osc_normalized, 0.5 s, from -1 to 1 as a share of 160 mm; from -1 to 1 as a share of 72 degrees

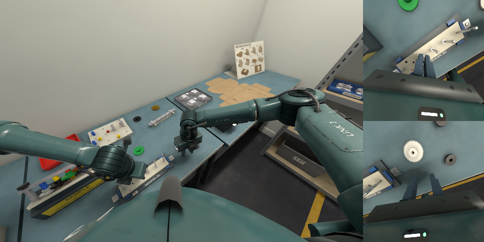R 413 -55 38, 0 0 -100, 39 -92 0, 33. L 319 150 62, 23 -5 -97, -21 -98 0, 4. Base. Camera 111 -6 543, 71 -5 -70, -7 -100 0

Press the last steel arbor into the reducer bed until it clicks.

[0.000, 0.000, 0.000, 0.000, 0.000, 0.000, 0.41, 0.000, -0.001, 0.002, 0.000, 0.000, 0.000, 0.70, 0.000, 0.000, 0.000]
